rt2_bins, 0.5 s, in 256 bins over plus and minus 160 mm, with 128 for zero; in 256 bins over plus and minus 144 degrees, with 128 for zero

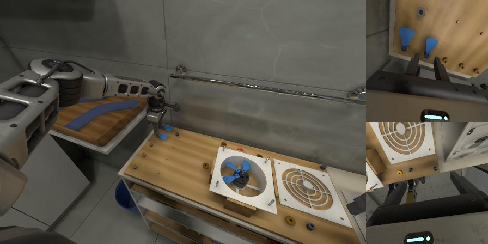R 369 -354 970, 0 0 -100, 0 -100 0, 110. L 545 313 871, -1 7 -100, -99 -12 0, 35. Base. Camera 120 30 1322, 73 27 -63, 35 -94 0

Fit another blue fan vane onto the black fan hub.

0 128 128 128 128 128 128 0 127 128 108 129 128 127 201 128 128 128
